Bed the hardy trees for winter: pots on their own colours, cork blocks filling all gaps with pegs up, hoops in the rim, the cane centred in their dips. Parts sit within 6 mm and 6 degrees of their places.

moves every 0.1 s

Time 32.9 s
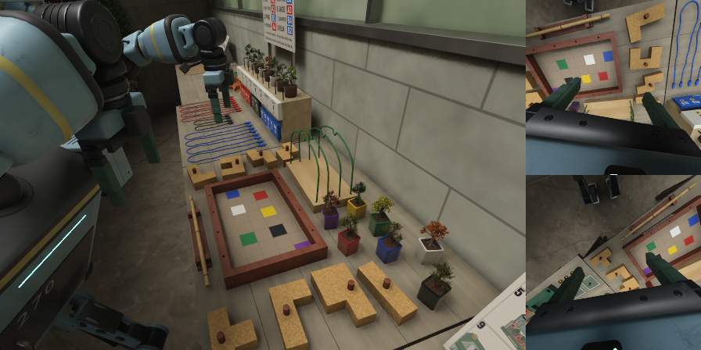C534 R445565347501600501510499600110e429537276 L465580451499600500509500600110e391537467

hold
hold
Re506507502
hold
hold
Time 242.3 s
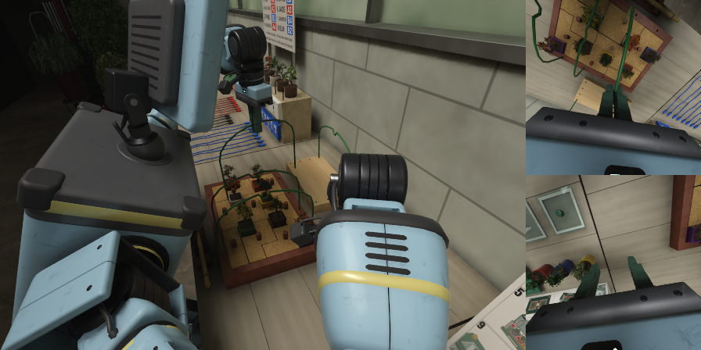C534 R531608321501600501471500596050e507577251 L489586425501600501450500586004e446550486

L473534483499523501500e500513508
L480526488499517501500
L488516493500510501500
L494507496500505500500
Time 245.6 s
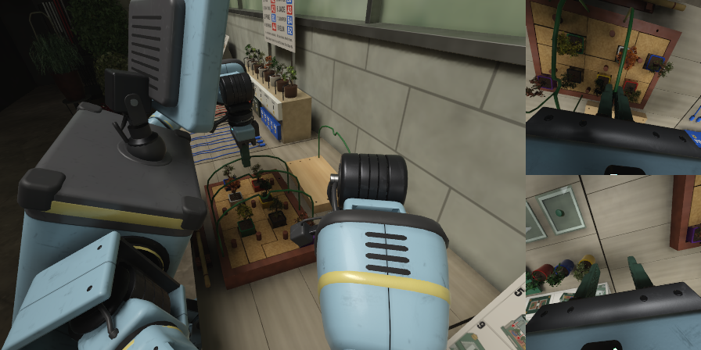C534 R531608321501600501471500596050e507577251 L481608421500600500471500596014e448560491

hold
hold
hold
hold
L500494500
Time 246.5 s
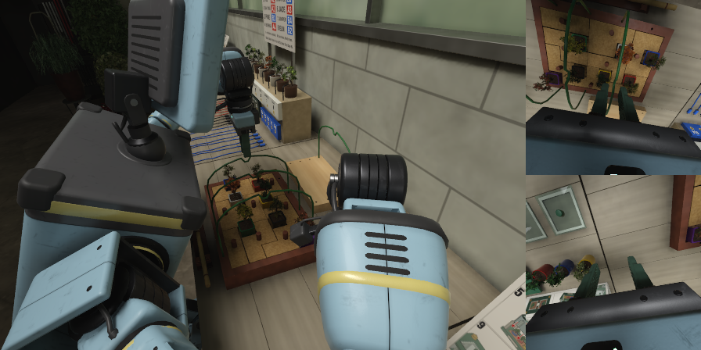C534 R531608321501600501471500596050e507577251 L483598422501600500476500597019e447557490

L536491520501524500500
L544499525501529500500e513511497
L546500525501530500500
L545500525502530499500
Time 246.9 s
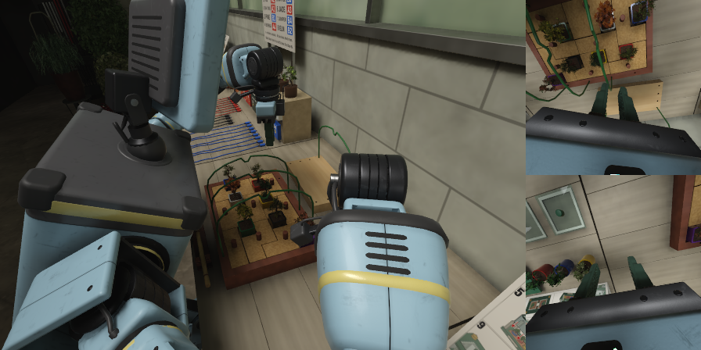C534 R531608321501600500471500596050e507577251 L499597431500600500513500599019e452562489

L545500525502530499500e514504492
L546500525501530499500e512498490
L547500526501530498500e515500488
L546501526501530498500e517504487
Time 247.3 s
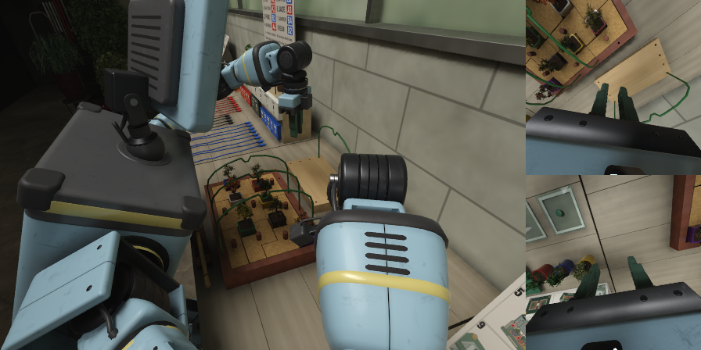C534 R531608321501600500471500596050e507577251 L519596441501600501555499584019e458563484

L546500525501530498500e521504483
L546500525502530498500e522504480
L546501524502530498500e523504476
L543500522501528498500e524502472
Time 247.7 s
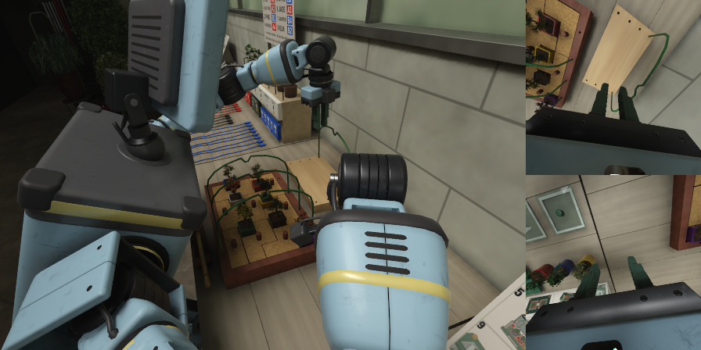C534 R531608321501600500471500596050e507577251 L541596453503600501588497547019e468565475

L538500520501525498500e522501470
L527501515501518498500
L517501509501511499500
L508500505
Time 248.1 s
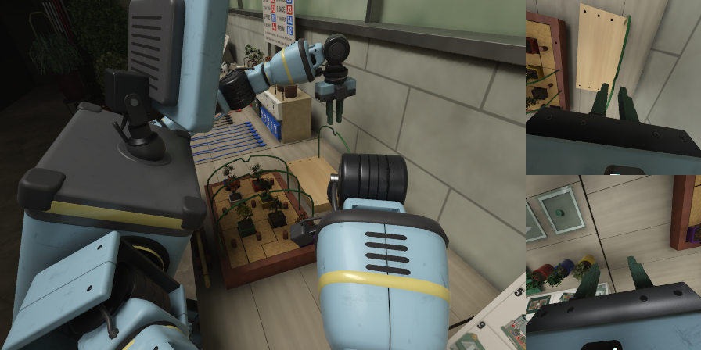C534 R531608321501600500471500596050e507577251 L551596458503600500597497526019e476565464

L503500502501501499500
hold
L500500500
hold
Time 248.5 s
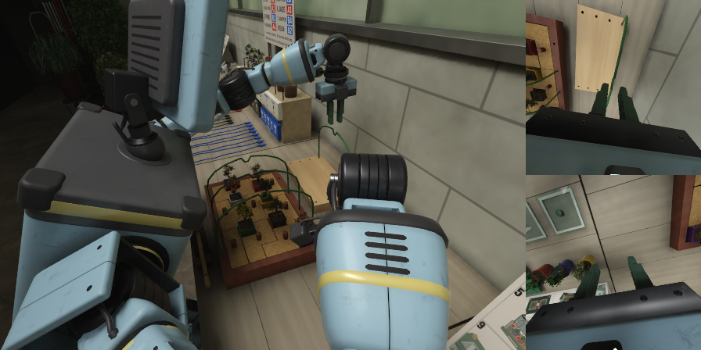C534 R531608321501600501471500596050e507577251 L552596458504600501597496525019e476565464

L501505499
L502510499500500501500
L503516499500500502500
L503519499500500502500
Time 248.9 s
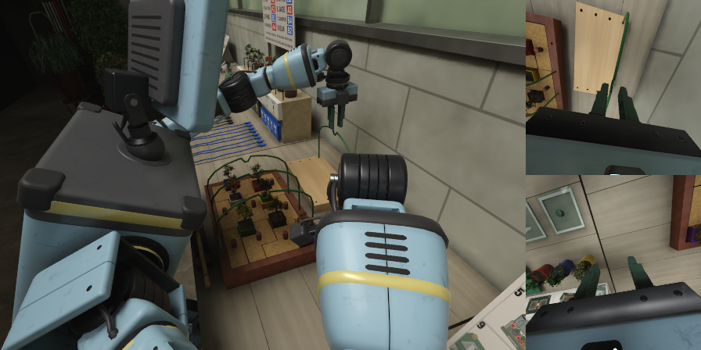C534 R531608321501600501471500596050e507577251 L552600458503600501597497525019e477567463

L502520499
L501518500
L500515501
L500511501
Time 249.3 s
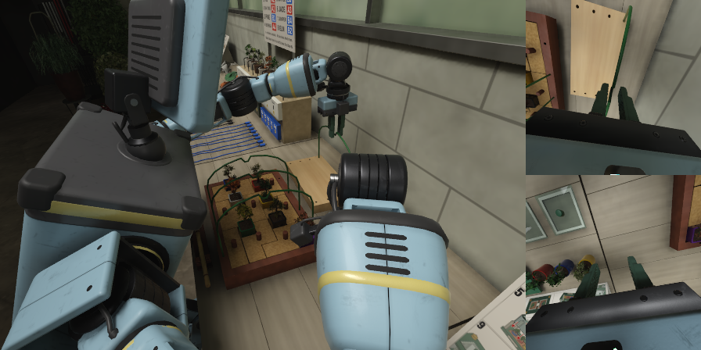C534 R531608321501600501471500596050e507577251 L553609458502600501597498525019e477571465

L500507500
hold
hold
L500499499500500500481
hold
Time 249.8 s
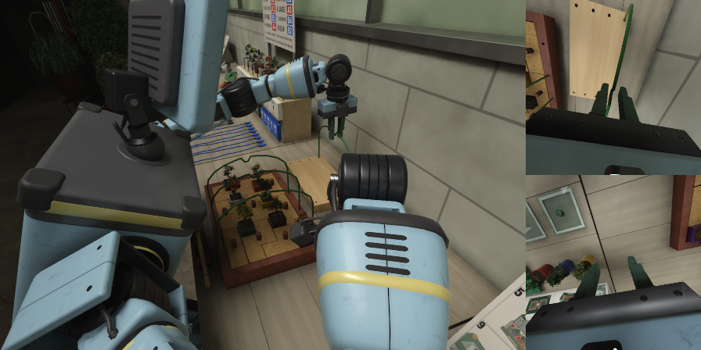C534 R531608321501600501471500596050e507577251 L553610458502600501597498525018e477572466

L500500500
hold
hold
hold
L500494500
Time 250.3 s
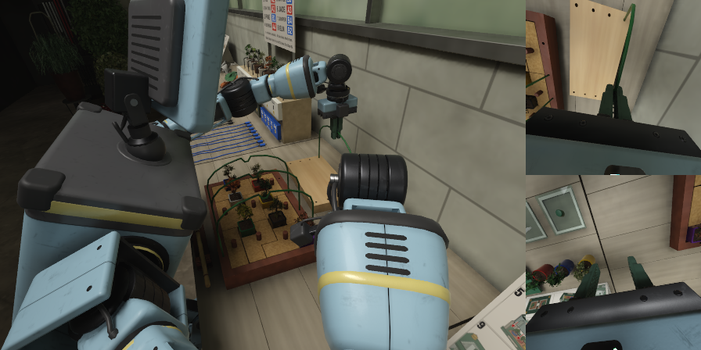C534 R531608321501600501471500596050e507577251 L553610458502600501597498525004e477572466

L500487500
L499480499
L499476499
L497474499500499499500
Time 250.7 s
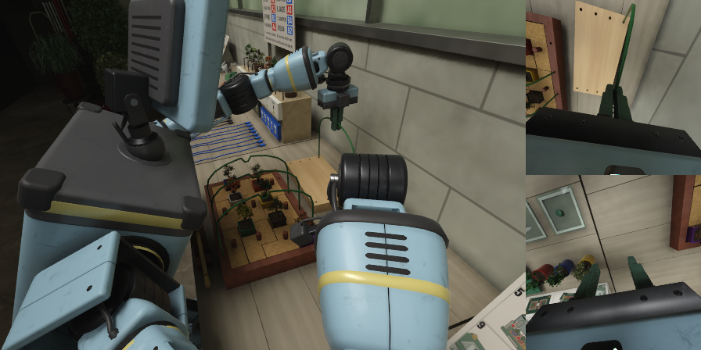C534 R531608321501600500471500596050e507577251 L553600457502600501597498525004e478569463

L493474498500497500500e494484497
L482475497500491500500
L471474494500485500500
L462473493499481501500e473484528
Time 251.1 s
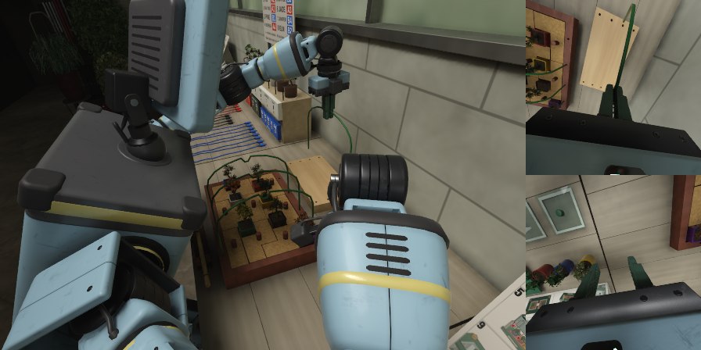C534 R531608321501600501471500596050e507577251 L543589456503600502591497541004e472562468

L458472491499479501500e469479525
L456473490499478501500e470481522
L455474490499477501500e470485520
L453477490499477501500e471488519
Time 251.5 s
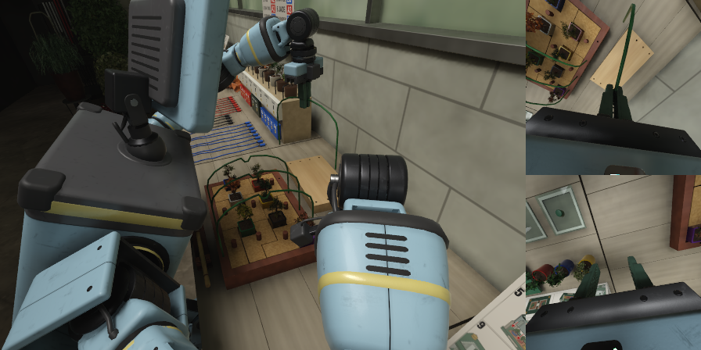C534 R531608321501600501471500596050e507577251 L524578452502600502573497569004e459554478

L452481490499477501500e471490518
L451487490499477502500e471492517
L449492489499477502500e469494517
L448496488499477501500
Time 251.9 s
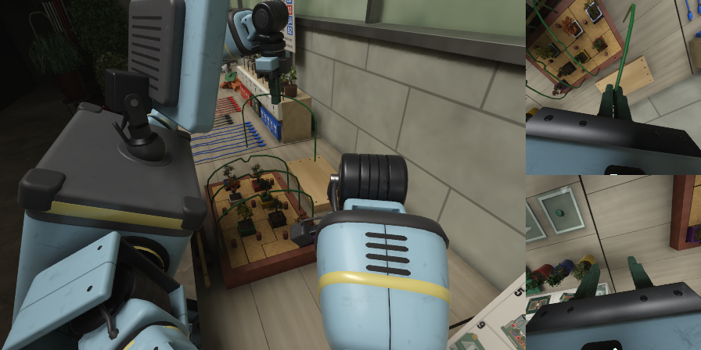C534 R531608321501600501471500596050e507577251 L503573448501600502545498589004e446551486

L448499488499477501500
L449503489499476501500
L451509489499475501500
L459522491499473501500
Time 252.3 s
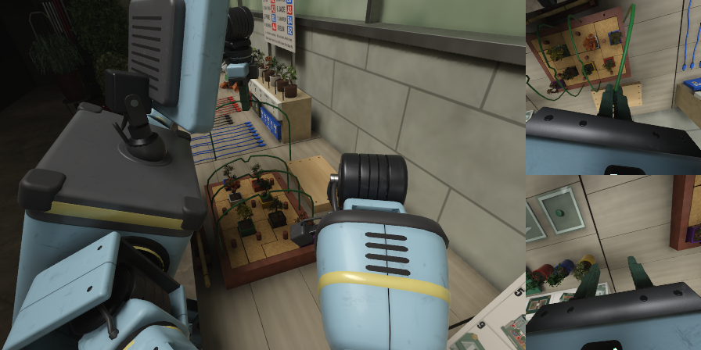C534 R531608321501600501471500596050e507577251 L482576444501600501510498599004e433551493

L469535493499472501500e484519516
L483542496499474501500e494525515
L494542499499479501500
L499531499499486501500
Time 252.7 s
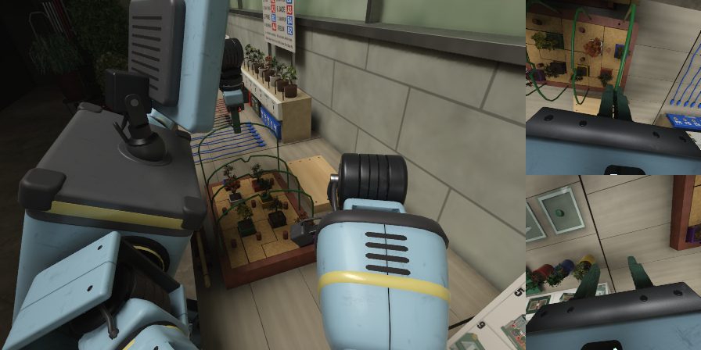C534 R531608321501600501471500596050e507577251 L475593443499600501476499597004e428559499

L500518499499492500500
L500508500500496500500
hold
L500500500
hold
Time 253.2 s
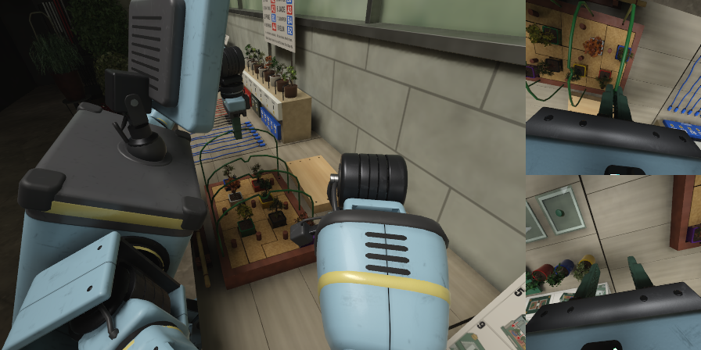C534 R531608321501600501471500596050e507577251 L475596443499600501471499596004e428561500

L500500500
L501501500
L501503501
L501504501
L501505501
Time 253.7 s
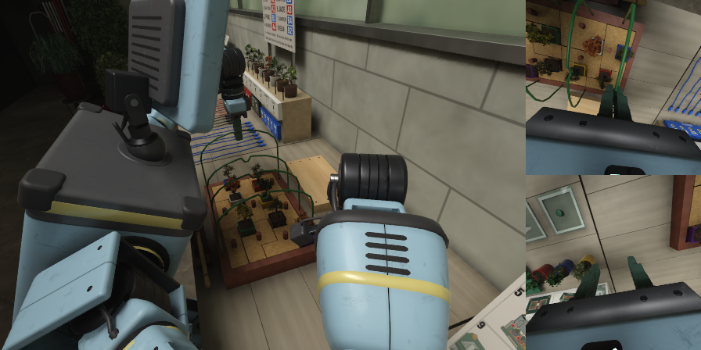C534 R531608321501600501471500596050e507577251 L475597443499600500471499596004e428562501

L501505500
L500505500
L500505500
L500505500
